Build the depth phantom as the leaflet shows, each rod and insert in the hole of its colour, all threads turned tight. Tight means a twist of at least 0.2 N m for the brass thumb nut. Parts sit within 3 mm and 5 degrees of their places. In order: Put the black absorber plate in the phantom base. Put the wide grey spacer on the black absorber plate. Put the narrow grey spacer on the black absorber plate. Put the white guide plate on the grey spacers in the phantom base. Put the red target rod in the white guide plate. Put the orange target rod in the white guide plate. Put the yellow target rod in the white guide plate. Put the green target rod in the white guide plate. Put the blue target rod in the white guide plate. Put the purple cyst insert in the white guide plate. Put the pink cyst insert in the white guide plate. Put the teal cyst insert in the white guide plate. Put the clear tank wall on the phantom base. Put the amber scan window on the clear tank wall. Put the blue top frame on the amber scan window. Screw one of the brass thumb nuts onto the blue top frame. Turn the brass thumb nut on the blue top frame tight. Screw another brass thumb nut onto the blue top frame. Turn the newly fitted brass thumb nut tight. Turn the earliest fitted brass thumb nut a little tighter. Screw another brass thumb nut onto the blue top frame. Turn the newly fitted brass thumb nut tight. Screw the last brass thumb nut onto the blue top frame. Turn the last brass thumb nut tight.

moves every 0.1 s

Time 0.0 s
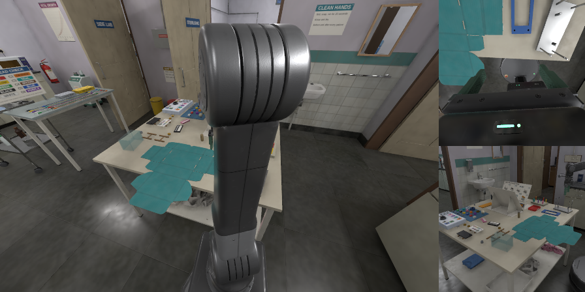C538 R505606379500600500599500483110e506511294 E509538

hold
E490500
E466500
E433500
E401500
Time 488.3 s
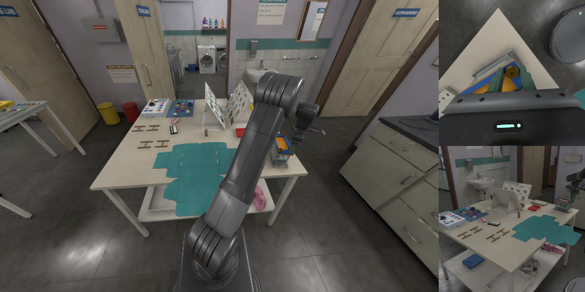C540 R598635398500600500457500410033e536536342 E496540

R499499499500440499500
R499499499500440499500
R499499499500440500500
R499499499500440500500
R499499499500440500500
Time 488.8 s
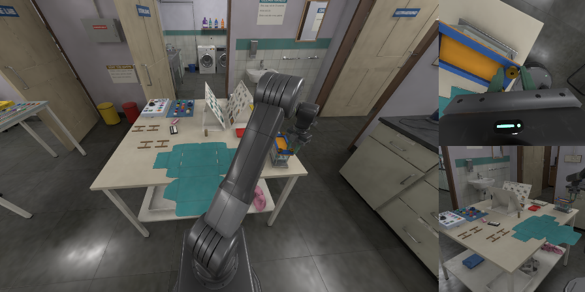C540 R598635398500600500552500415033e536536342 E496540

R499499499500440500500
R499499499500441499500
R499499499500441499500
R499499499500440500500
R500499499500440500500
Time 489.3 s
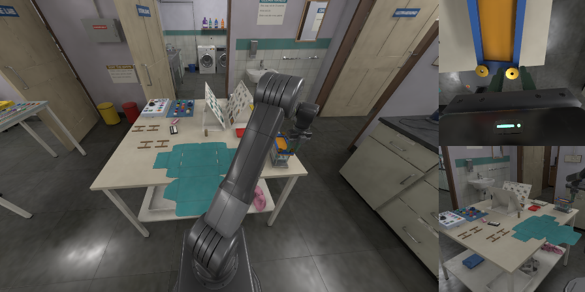C540 R598635398500600500598500519033e536536342 E496540

R500499499500440499500
R499499499500440499500
R498499499500440500500
R499499499500440500500
R500499499500440499500
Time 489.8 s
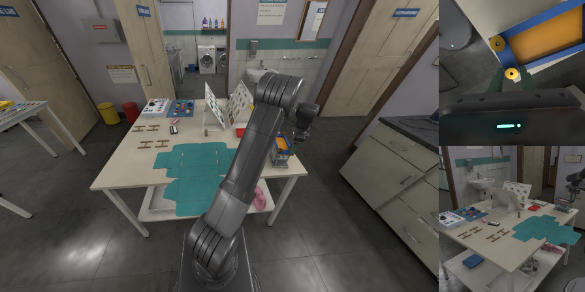C540 R598635398500600500527500596033e536536342 E496540

R499499499500440499500
R499499499500440500500
R499499499500444500500
R499499499500465500500
R499499499500487500500
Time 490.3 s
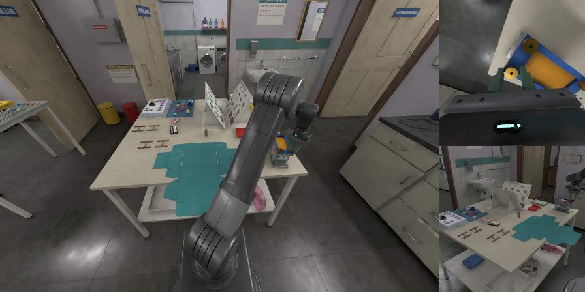C540 R598635398500600500444500583033e536536342 E496540

hold
hold
R499499499500501500467
hold
hold
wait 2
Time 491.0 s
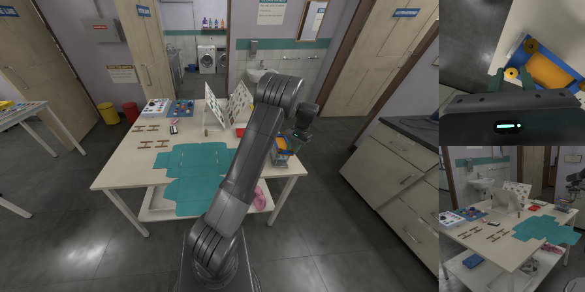C540 R598635398500600500444500583033e536536342 E496540

hold
hold
hold
R499499499501504500500
R499498499501524500500
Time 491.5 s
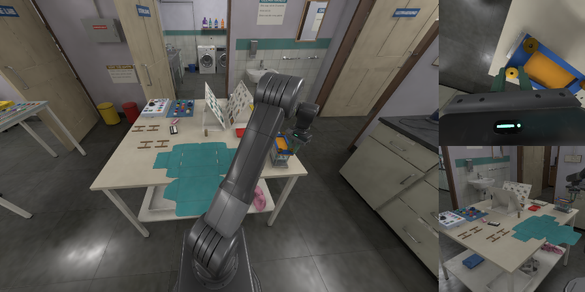C540 R598635398500600500449500586025e536536342 E496540

R499498498500546500500
R498498498500558500500
R498498498500560500500
R498498499500560500500
R498498499500560500500
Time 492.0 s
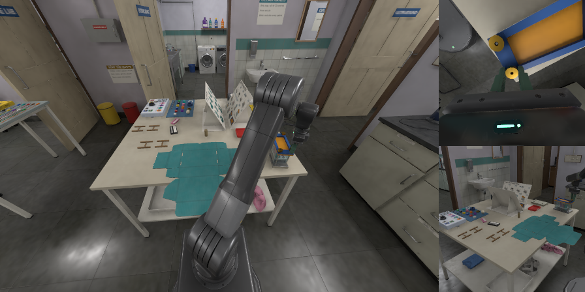C540 R598635398500600500550500586025e536536342 E496540

R498498499501560500500
R499498499501560500500
R499498499501560500500
R499498499500560500500
R499498499500560500500
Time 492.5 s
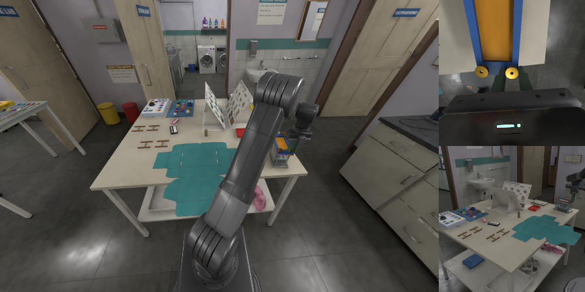C540 R598635398500600500600500494025e536536342 E496540

R499498499501560500500
R499498499501560500500
R499498499501560500500
R499498499500560501500
R499498499500560501500
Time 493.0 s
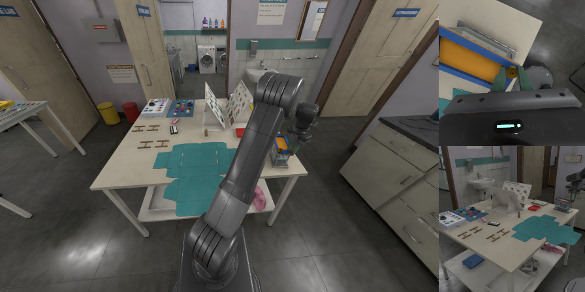C540 R598636398500600500549500413025e536536342 E496540

R499498499501560500500
R499498499501560500500
R499498499501560500500
R499498499500560500500
R499498498500560500500
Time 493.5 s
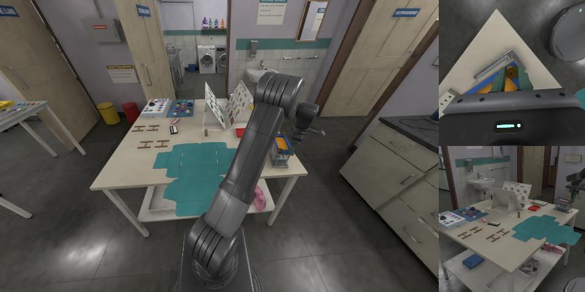C540 R598636398500600500435500424024e536536342 E496540

R499498498500560500500
R499498498500560500500
R499498498500560500500
R499498498500560500500
R499498498500556500500
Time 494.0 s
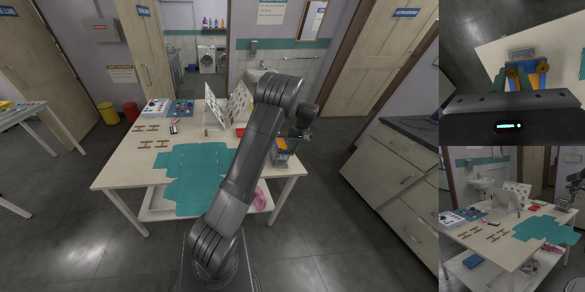C540 R598636398500600500403500524024e536536342 E496540

R499498498500535500500
R499498498500513500500
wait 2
R499498498500499500510
R499498498500499500509
hold
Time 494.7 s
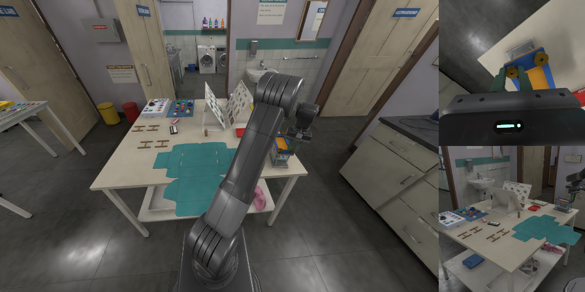C540 R598636398500600500410500544024e536536342 E496540

hold
hold
R499500499500500500500
R499500500500496500500
R499499499500475500500
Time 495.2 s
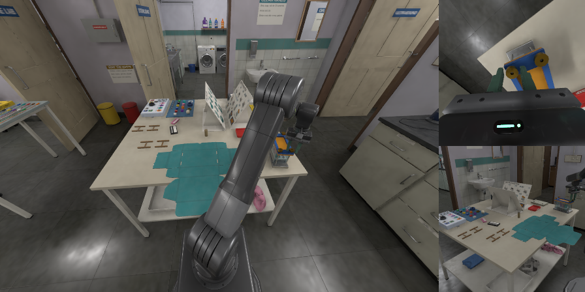C540 R598635398500600500407500538033e536536342 E496540

R499499499500453500500
R499499499500443500500
R499499499500441500500
R499499499500440500500
R499499499500440500500
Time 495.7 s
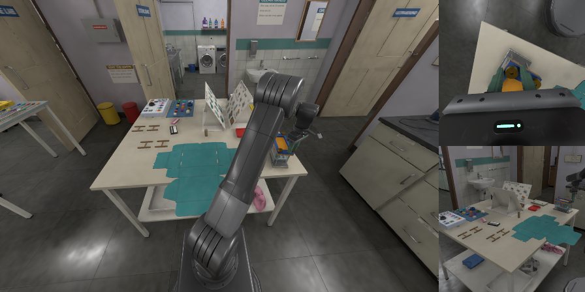C540 R598635398500600500422500438033e536536342 E496540

R499499499500440500500
R499499499500440500500
R499499499500440500500
R499499499500440500500
R499499499500440500500
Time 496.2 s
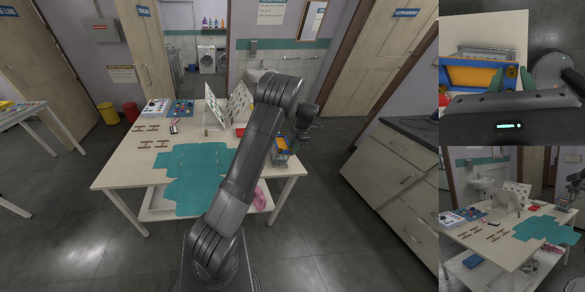C540 R598635398500600500521500402033e536536342 E496540

R499499499500440500500
R499499499500440500500
R499499499500440499500
R499499499501440499500
R499499499500440500500
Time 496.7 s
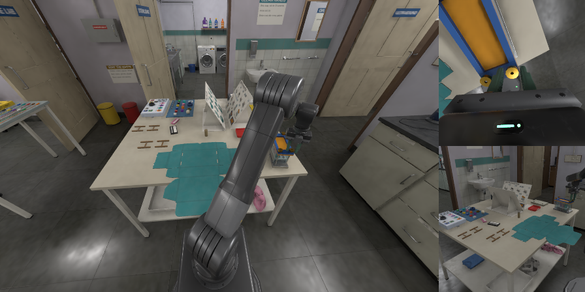C540 R598635398500600501597500475033e536536342 E496540

R499499499500440500500
R499499499500440500500
R499498498500441499500
R500499499500441499500
R499499499500440500500
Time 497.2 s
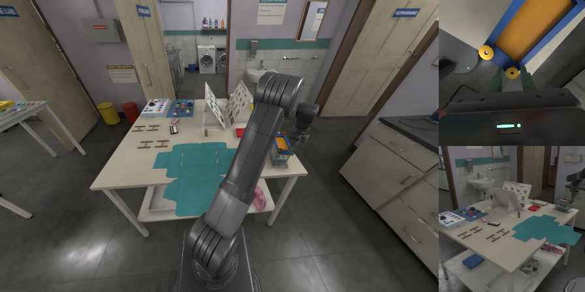C540 R598635398500600500566500575033e536536342 E496540

R499499499500440500500
R499499499500440499500
R499499499500440499500
R499499499500440500500
R499499499500444500500
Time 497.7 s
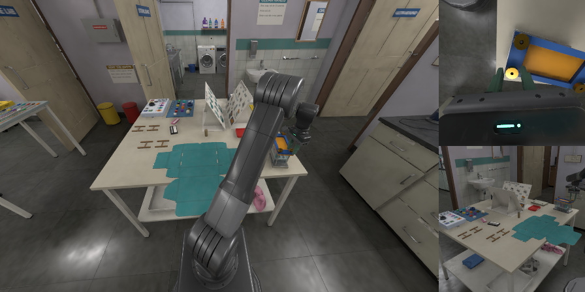C540 R598635398500600500462500593033e536536342 E496540

R499499499500465500500
R499499499500487500500
hold
hold
R499499499500500500467
hold
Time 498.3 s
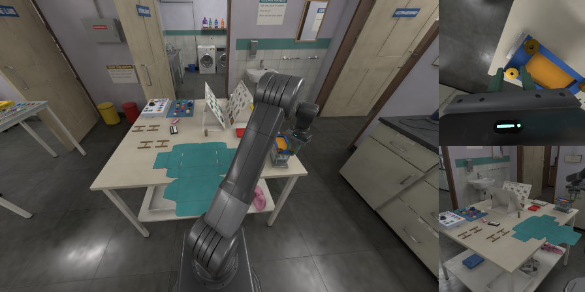C540 R598636398500600500444500583033e536536342 E496540

hold
hold
R499499499501505500500
R500499499501525500500
R500499499500547500500
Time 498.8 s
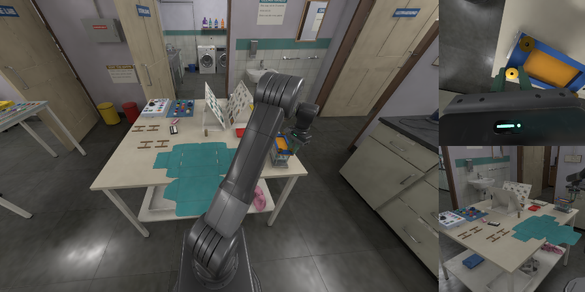C540 R598636398500600500466500594025e536536342 E496540

R500499499500557500500
R500499499500559500500
R500499499500560500500
R500499499500560500500
R500499499500560500500
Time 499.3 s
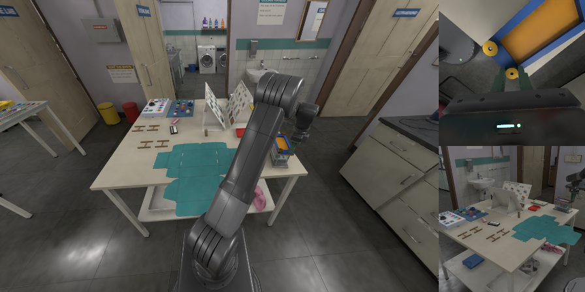C540 R598636398500600500559500580025e536536342 E496540

R500499499500560500500
R500499498500560500500
R499499498500560500500
R499499498500560500500
R499499498501560500500
